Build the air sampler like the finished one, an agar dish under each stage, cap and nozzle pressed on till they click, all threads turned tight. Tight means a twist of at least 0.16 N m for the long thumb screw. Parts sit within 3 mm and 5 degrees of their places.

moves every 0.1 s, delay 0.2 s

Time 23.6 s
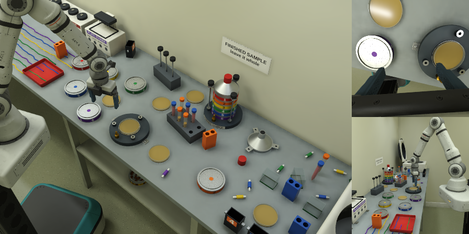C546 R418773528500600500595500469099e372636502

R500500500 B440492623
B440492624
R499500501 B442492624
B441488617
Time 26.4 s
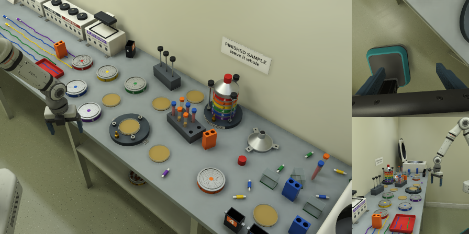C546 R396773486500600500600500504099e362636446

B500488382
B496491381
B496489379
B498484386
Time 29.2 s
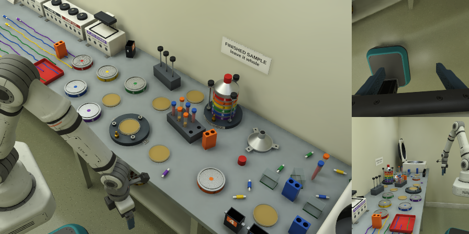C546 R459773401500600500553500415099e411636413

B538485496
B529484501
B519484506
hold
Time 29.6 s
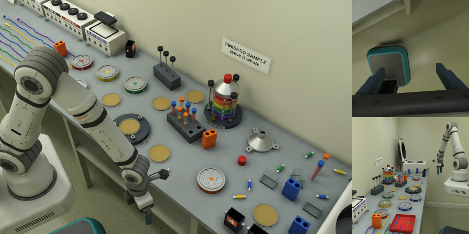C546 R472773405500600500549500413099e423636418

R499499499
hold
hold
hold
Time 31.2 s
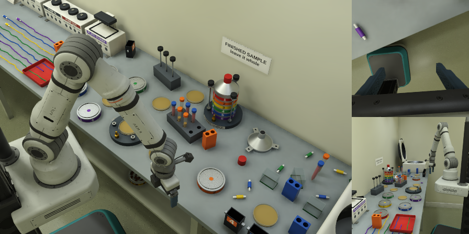C546 R491773423500600500554500416099e441636433

B519506523
hold
R499499498
hold
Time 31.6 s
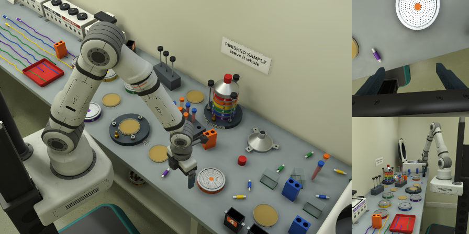C546 R504773439500600500561500421099e453636445

hold
hold
hold
hold
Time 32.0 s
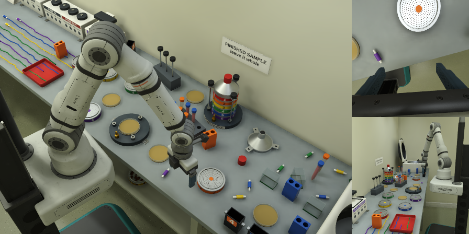C546 R504773439500600500561500421099e453636445

hold
R500494506500500500511 B500500500
R499489515
R498487533500501500500
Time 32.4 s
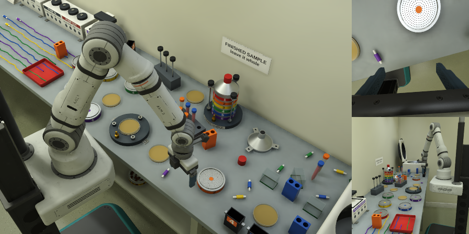C546 R504773439500600500561500421099e453636445

R495489547500502500500
R492491559500502500500
R488494565500502500500
R482497567501502500500
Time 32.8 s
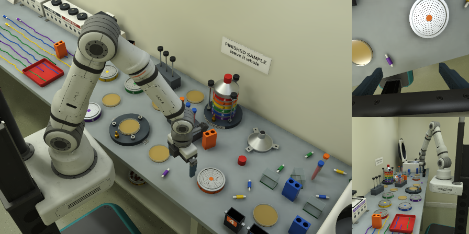C546 R503768454500600500559499419110e447633453

R477499566501502500500
R472500564501502501500
R469501562501502501500
R465502560501502500500
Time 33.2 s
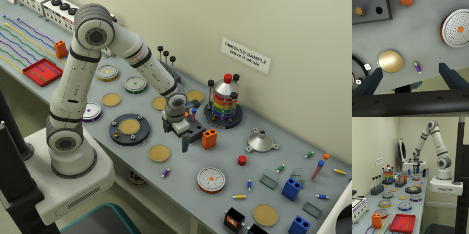C546 R495767480501600499557499418110e443632464

R460502558501502500500
R456503555501502501500
R453504551501503501500
R449505547
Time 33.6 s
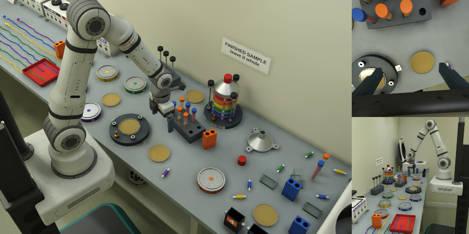C546 R480767504501600499555499416110e436632474

R446505544501502500500
R443506541501502501500
R441507537501502501500
R438508532501502501500
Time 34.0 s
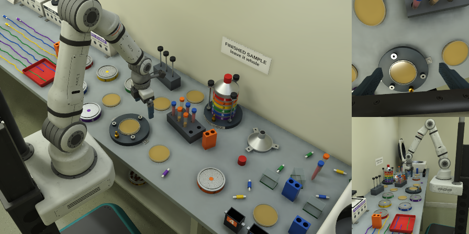C546 R460769523501600499552499414110e428632483

R436508527500502501500
R434509523500503501500
R433510519
R432512513501502501500
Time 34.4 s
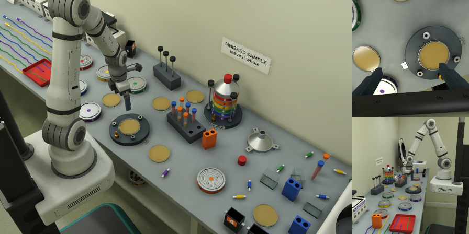C546 R435772535501600499549499413110e418634491

R433514508501502501500
R438517504500502501500
R446518501500502501500
R461518499
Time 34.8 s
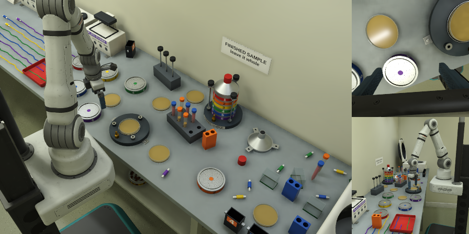C546 R408777540501600500546499411110e406637498

R477516498
R490510499
hold
hold
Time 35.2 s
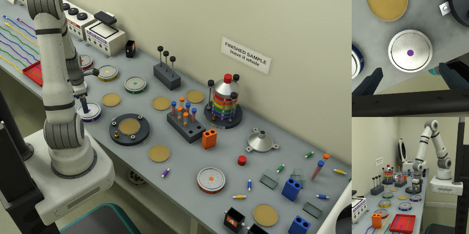C546 R394784539500600500545500411110e399640503

hold
R502508499
R503516498
R504526499
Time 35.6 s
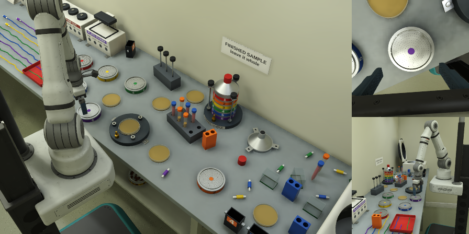C546 R393785539500600500545500411110e399641504

R504530500
R507527502
R510518505
R512509506
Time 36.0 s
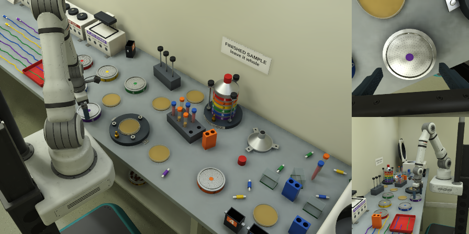C546 R395795539500600500545500411110e399648514

R511503505500501500460
R507500503500501500460
R503500501500500500460
R500500500500500500490
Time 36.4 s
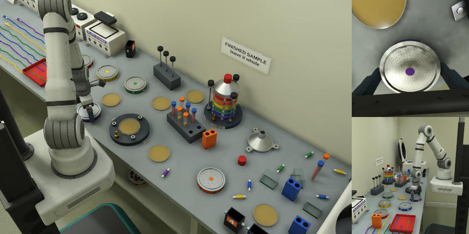C546 R399799541500600500544500410108e402650517

R500498500500500500490
R500491500500500500490
R502482499500499500500
R507467496500498500500
